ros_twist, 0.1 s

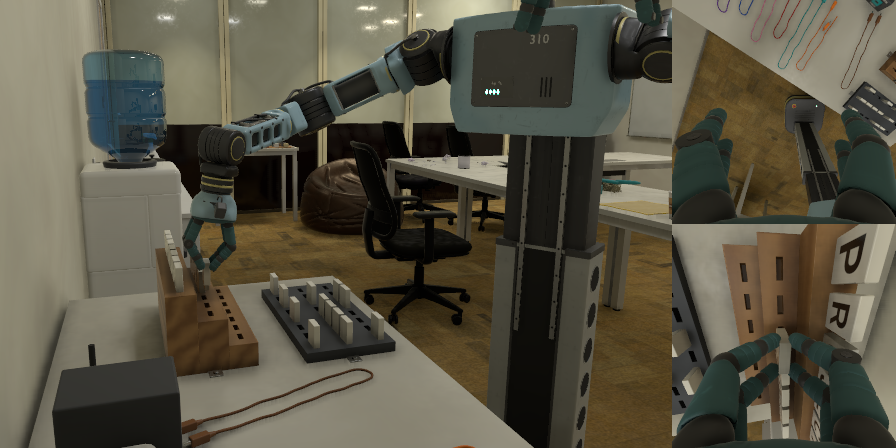R 534 -420 168, 14 -9 -99, 84 -51 17, 6, tips 19 -10 130, 19 12 130, -19 11 131, -19 -12 130. L 503 232 562, 0 0 -100, 0 -100 0, 112, tips 19 66 131, 19 -66 131, -19 -66 131, -19 66 131. Base. Camera 1219 462 468, -76 -62 -20, -64 77 1

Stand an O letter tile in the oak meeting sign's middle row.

right_twist: {linear: {x: 0.002, y: 0.002, z: -0.017}, angular: {x: 0.00, y: 0.00, z: 0.00}}
right_gripper: {position: 0.000}
right_thumb: {thumb_x: 0.000, thumb_y: 0.000, thumb_z: 0.000}
right_index: {index_x: 0.000, index_y: 0.000, index_z: 0.000}
right_middle: {middle_x: 0.000, middle_y: 0.000, middle_z: 0.000}
right_ring: {ring_x: 0.000, ring_y: 0.000, ring_z: 0.000}
left_twist: {linear: {x: 0.000, y: 0.000, z: 0.000}, angular: {x: 0.00, y: 0.00, z: 0.00}}
left_gripper: {position: 0.112}
left_thumb: {thumb_x: 0.000, thumb_y: 0.000, thumb_z: 0.000}
left_index: {index_x: 0.000, index_y: 0.000, index_z: 0.000}
left_middle: {middle_x: 0.000, middle_y: 0.000, middle_z: 0.000}
left_ring: {ring_x: 0.000, ring_y: 0.000, ring_z: 0.000}
cmd_vel: {linear: {x: 0.000, y: 0.000}, angular: {z: 0.00}}
